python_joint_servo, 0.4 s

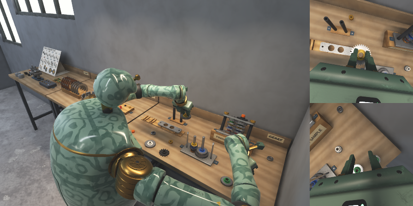R joints 83 54 -75 104 84 -93 -93, 592 -293 960, 50 -7 -87, -14 -99 0, 41. L joints 90 27 -72 100 101 -131 -47, 577 143 1025, 46 18 -87, 37 -93 0, 22. Torso joints 297. Base. Camera -52 -618 1648, 42 76 -49, 87 -49 -2
right.servo_j([1.450, 0.937, -1.317, 1.817, 1.459, -1.619, -1.629])
right.gripper.move(0.041)
left.servo_j([1.565, 0.478, -1.264, 1.754, 1.766, -2.285, -0.828])
left.gripper.move(0.022)
torso.move(0.297)
base.move(0.000, 0.000, 0.000)

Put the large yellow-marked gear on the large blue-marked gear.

right.servo_j([1.446, 0.933, -1.318, 1.815, 1.449, -1.614, -1.629])
left.servo_j([1.665, 0.203, -1.361, 1.593, 1.839, -2.315, -0.669])
left.gripper.move(0.001)
